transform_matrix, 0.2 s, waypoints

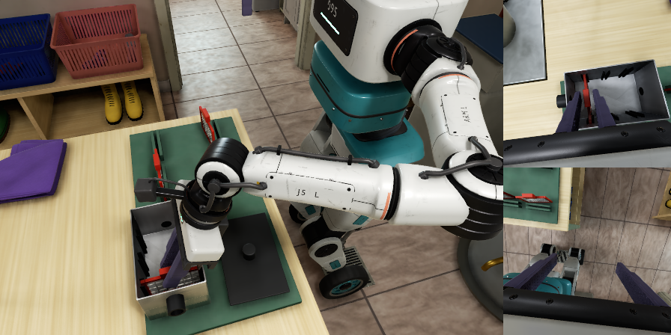R 300 -221 274, 0 0 -100, 0 -100 0, 128. L 577 398 97, 42 2 -91, 3 -100 -1, 26. Base. Camera 513 690 669, -17 -64 -75, -97 26 1
right matrix: 1.000 -0.001 0.001 0.300 -0.001 -1.000 0.001 -0.221 0.001 -0.001 -1.000 0.274; gripper: 0.128
left matrix: 0.908 0.027 0.418 0.577 0.022 -1.000 0.016 0.398 0.418 -0.006 -0.908 0.097; gripper: 0.026
base: 0.000 0.000 0.000

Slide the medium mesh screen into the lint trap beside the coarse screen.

left matrix: 0.908 0.025 0.419 0.577 0.021 -1.000 0.016 0.398 0.419 -0.006 -0.908 0.112
